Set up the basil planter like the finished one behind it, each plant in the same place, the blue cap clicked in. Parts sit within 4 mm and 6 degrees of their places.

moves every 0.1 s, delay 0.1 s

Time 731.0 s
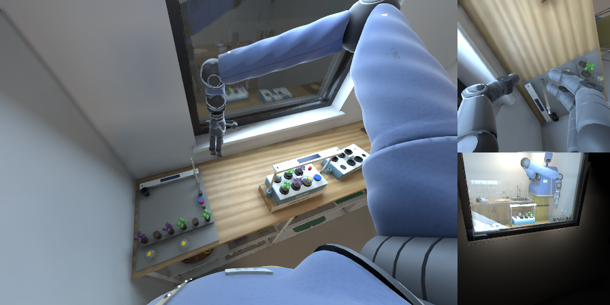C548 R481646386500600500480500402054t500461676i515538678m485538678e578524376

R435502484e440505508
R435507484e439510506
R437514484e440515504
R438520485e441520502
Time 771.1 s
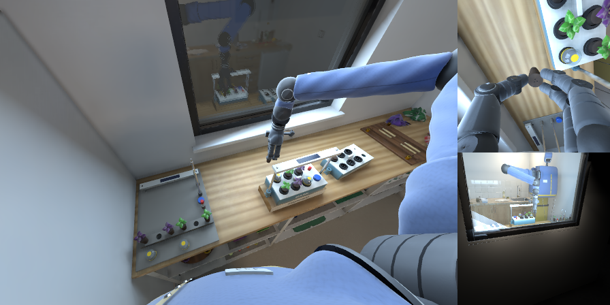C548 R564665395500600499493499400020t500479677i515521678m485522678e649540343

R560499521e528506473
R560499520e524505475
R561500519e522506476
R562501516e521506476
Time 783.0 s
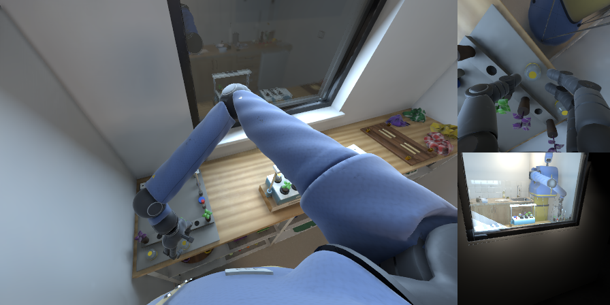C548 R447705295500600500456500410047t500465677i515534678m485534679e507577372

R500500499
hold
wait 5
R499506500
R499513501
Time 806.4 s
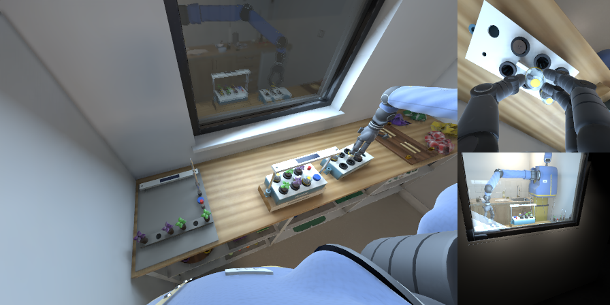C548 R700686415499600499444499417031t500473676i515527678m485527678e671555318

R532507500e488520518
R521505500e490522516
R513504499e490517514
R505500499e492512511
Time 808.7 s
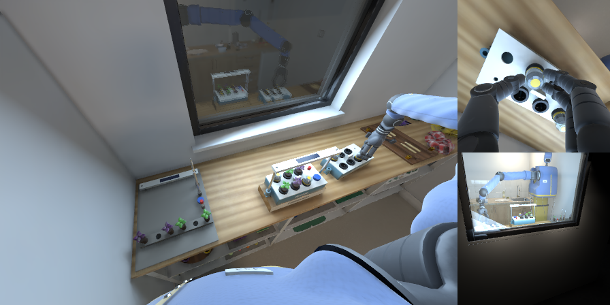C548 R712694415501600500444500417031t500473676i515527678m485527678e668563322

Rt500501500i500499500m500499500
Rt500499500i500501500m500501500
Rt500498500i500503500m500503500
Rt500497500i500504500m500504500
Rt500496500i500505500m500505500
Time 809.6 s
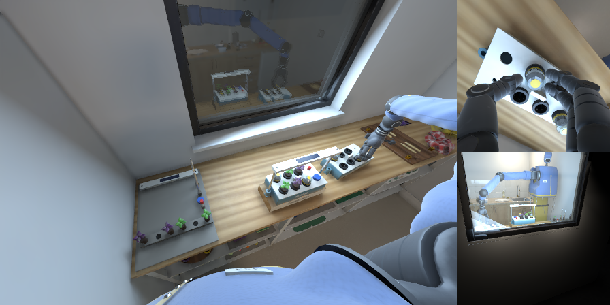C548 R712695415501600500444500417044t500466677i515533678m485533678e668564322

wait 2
R499487498
R497476498
R486473498
R474476498t500496500i500504500m500504500
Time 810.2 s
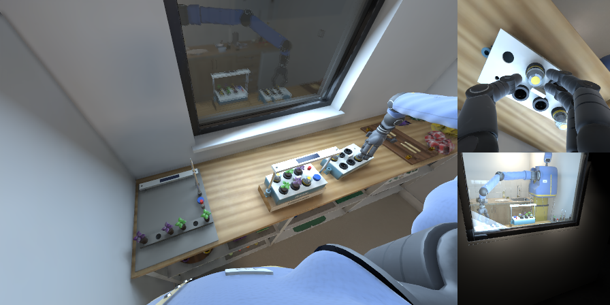C548 R711689415501600500444500417044t500466677i515533678m485533678e670560319

R459480497500499500500t500492500i500508500m500508500
R447484497
R439486497
R434486498499499501500e499494502
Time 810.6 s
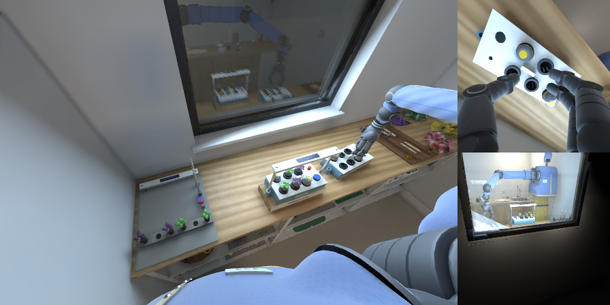C548 R692682415501600501445501417058t500459677i515539678m485539678e675557312

R432487497e497493506
R431487497499499501500
R431488496
R431488496500499501500
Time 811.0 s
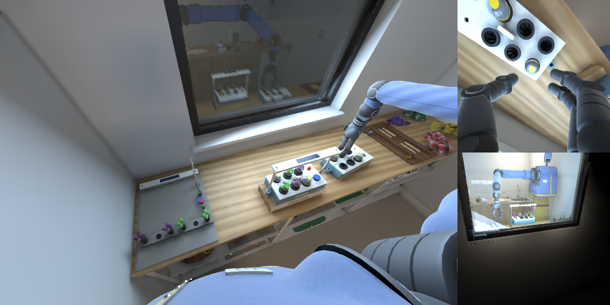C548 R664677414501600500446501416060t500458677i515540678m485540678e675555312

R431488497500499501500e491495515
R432489496499499501500
R432488496499498501500
R432490495
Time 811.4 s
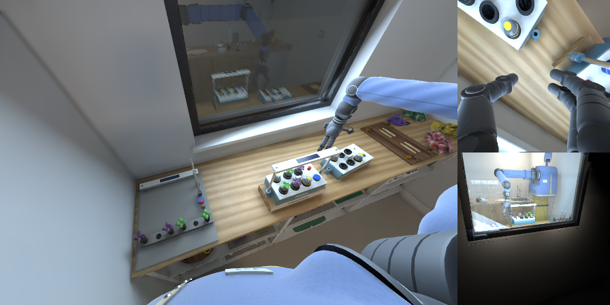C548 R635673414502600500447501415060t500458677i515540678m485541678e671553319

R432490495e481496526
R432490494499499501500e480494527
R432489494500498501500e480495526
R433491492500498501500e478497527
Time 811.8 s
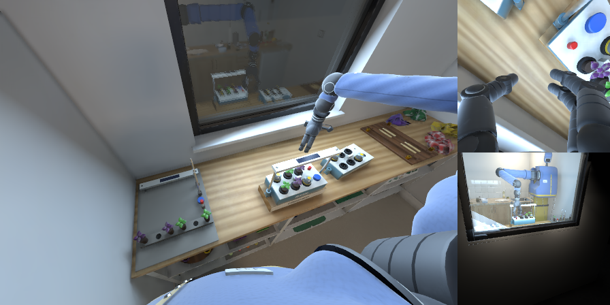C548 R609669412501600500449501414060t500458677i515540678m485541678e665550327

R433492490499498501500e475493529
R433494488499498501500e470486531
R433497484500497501500e470488529
R435499479500496500500e473496526
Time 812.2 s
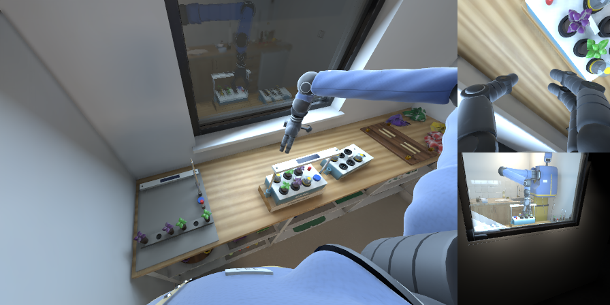C548 R577666408501600500452501412060t500458677i515540678m485541678e651545343

R438501472499496500500e473502525
R440503467499496501500e473503523
R443504463500497501500e474503521
R444503460500497501500e472504521
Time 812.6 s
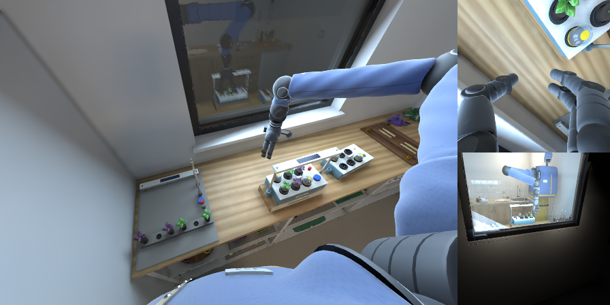C548 R550668396501600500457501410060t500458677i515540678m485541678e638545353

R446503458499497501500e471504521
R448505456499497500500
R449507454
R451509454500498501500
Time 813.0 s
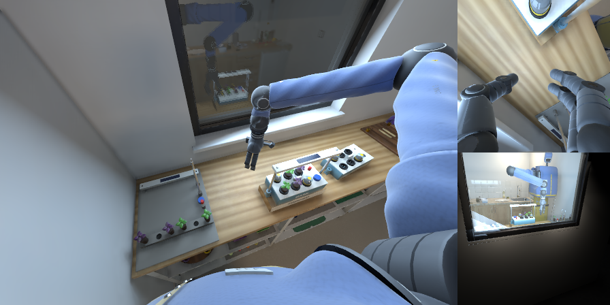C548 R527670378501600500461501408060t500458677i515540678m485541678e622547364

R452512453500498501500e460512521
R454515452499498501500e453512521
R454517451499498500500
R454516452
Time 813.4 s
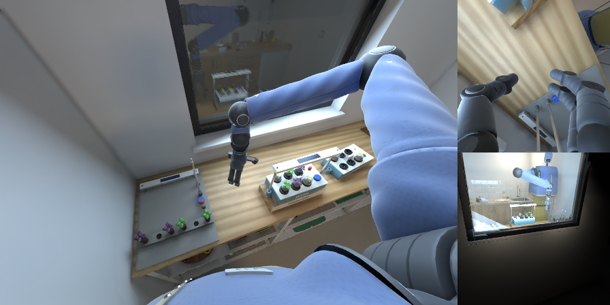C548 R507677358501600500463501407060t500458677i515540678m485541678e601553374

R454516451500498501500
R455515453500498501500e443522513
R458513456499498500500e442519510
R461511460499498500500e446515507
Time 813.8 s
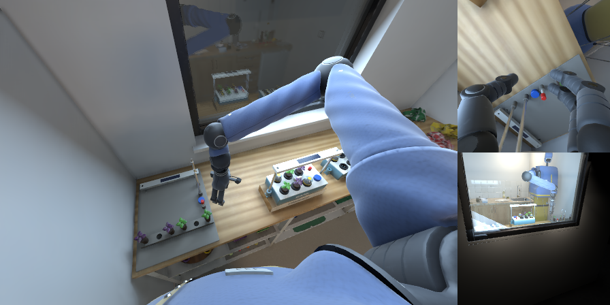C548 R490683341501600501465501406060t500458677i515540678m485541678e580560380

R467509467e448498504
R474508474500499501500e457491502
R482505482
R489503488
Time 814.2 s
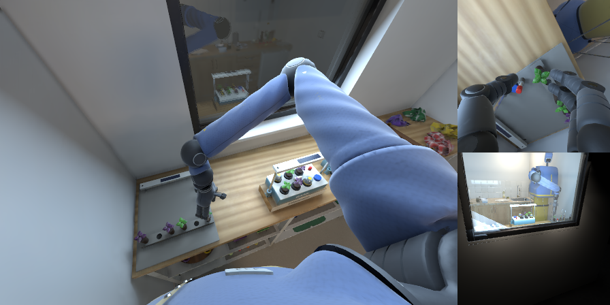C548 R476688327501600500467501406060t500458677i515541678m485541678e556561382

R495501494
hold
R499499499
hold
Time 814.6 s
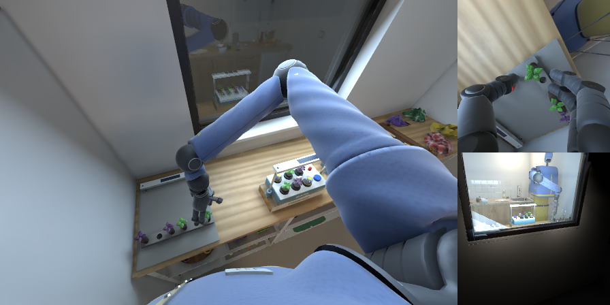C548 R473689324500600500467500406060t500458677i515541678m485541678e552562382

hold
hold
hold
R500500499
hold
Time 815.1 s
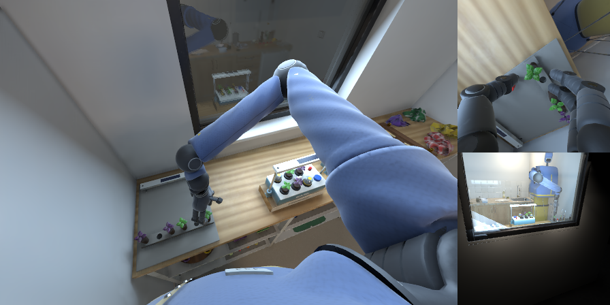C548 R473689324500600500467500406060t500458677i515541678m485541678e552562382

hold
hold
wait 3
R499506500
R498514500
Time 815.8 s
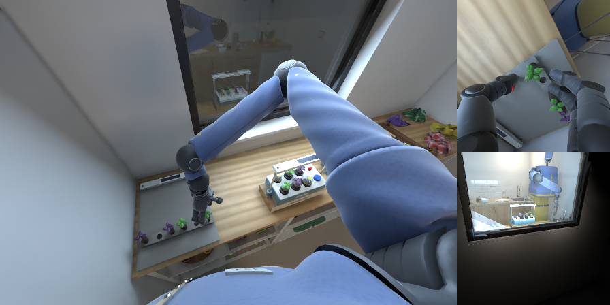C548 R473690324500600500467500406060t500458677i515541678m485541678e552563382

R498520500
R499522500
R499521500
R499518499e501512499
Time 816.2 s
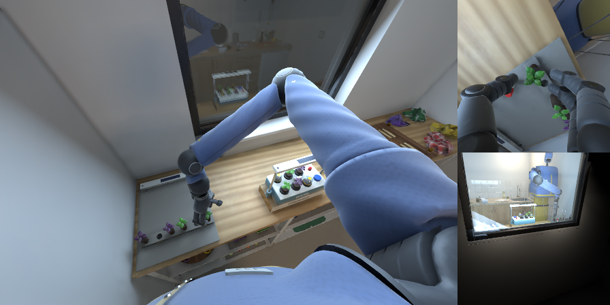C548 R473699325500600500467500406060t500458677i515541678m485541678e552571382

R500515498
R500512499t500505500i500496500m500496500
R499508499i500495500m500495500
R499506498t500505500i500495500m500495500
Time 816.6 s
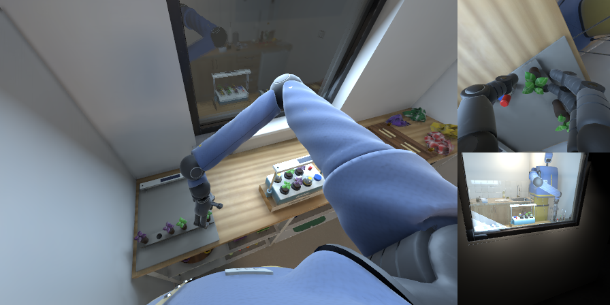C548 R473705325500600500467500406057t500460677i515539678m485539678e551574381

R499503498t500506500i500495500m500495500
Rt500506500i500495500m500495500
Rt500506500i500495500m500495500
Rt500506500i500495500m500495500
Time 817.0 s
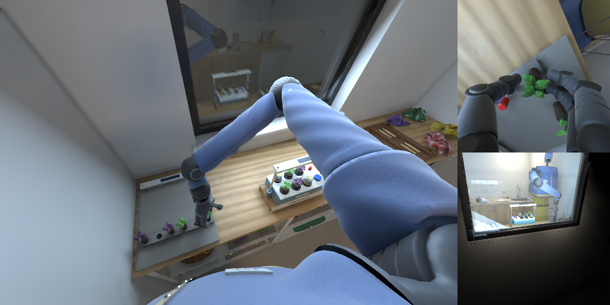C548 R473706325500600500467500406044t500467677i515533678m485533678e551575381

R500499499t500506500i500495500m500495500
Rt500506500i500495500m500495500
Rt500506500i500495500m500495500
Rt500506500i500495500m500495500
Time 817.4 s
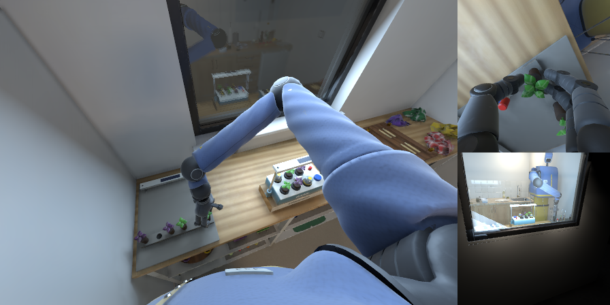C548 R473706325500600500467500406031t500474677i515528678m485528678e551575381

Rt500506500i500495500m500495500
Rt500506500i500495500m500495500
Rt500501500i500495500m500495500
Rt500503498i500498499m500498499
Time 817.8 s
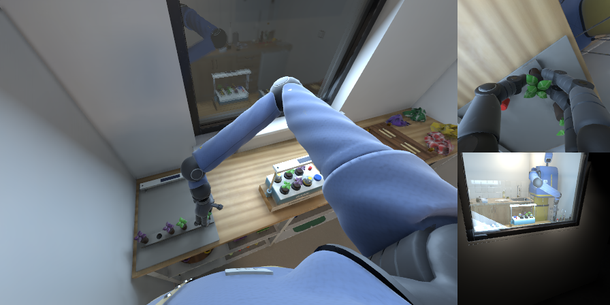C548 R473706325500600500467500406022t500479677i515523678m485523678e551575381

Rt500506497i500497498m500497498
Rm500498499
Ri500497499m500496499
hold
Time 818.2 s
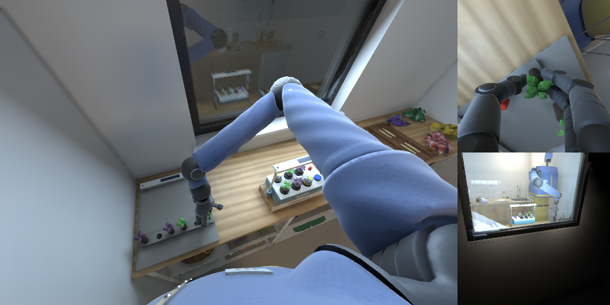C548 R473706325500600500467500406021t500480676i515523678m485523678e551575381

Rt500505499
hold
hold
R499491499
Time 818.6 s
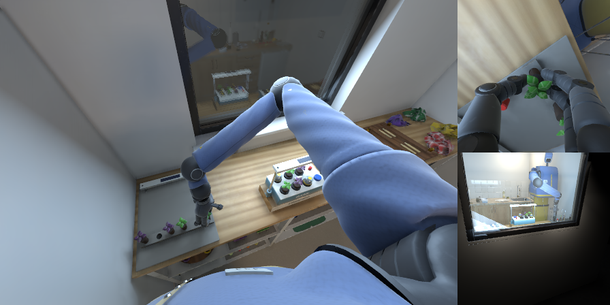C548 R473706325500600500467500406021t500480677i515523678m485523678e551575381

R500484500
R504482505
R509483512
R516484520500499499500
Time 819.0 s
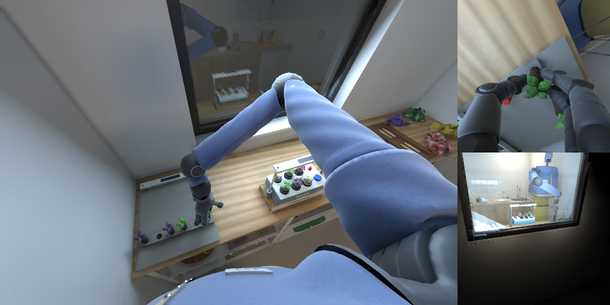C548 R474700327500600500467500406021t500480677i515523678m485523678e556570382

R524487527
R530488534e550482498
R535488539e557479496
R539488542500499500500e560479492
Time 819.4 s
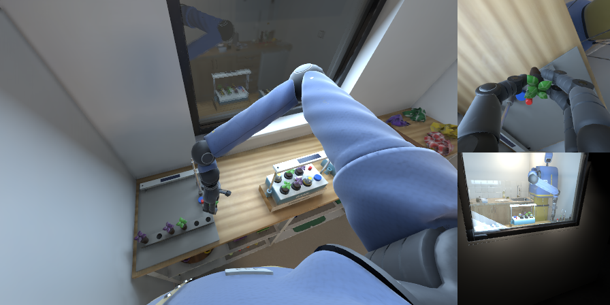C548 R486695340501600500468500405021t500480677i515523678m485523678e575561381

R541488546
R542488547
R542488547
R543488546501499500500e551486482
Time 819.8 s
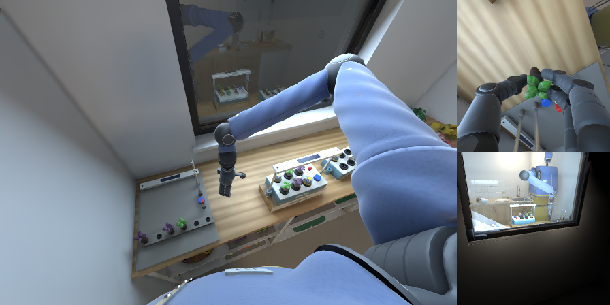C548 R504691360500600499469499405021t500480677i515523678m485523678e600555375

R543488546e547485481
R544489545500499499500e544488481
R545488544500499499500e540488481
R545488544501499499500e537490481
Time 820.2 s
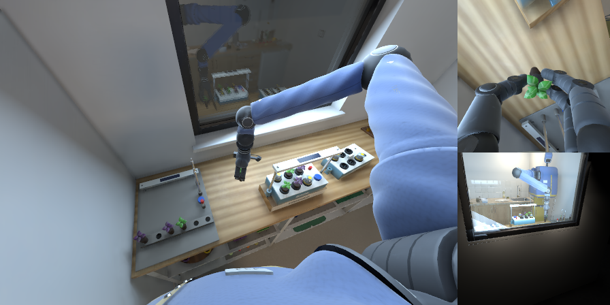C548 R523685380500600499471499404021t500480677i515523678m485523678e618548366

R546489543501499499500e532492482
R550489539501498499500e533493480
R552488535e533493479
R556491528501499500500e533496477
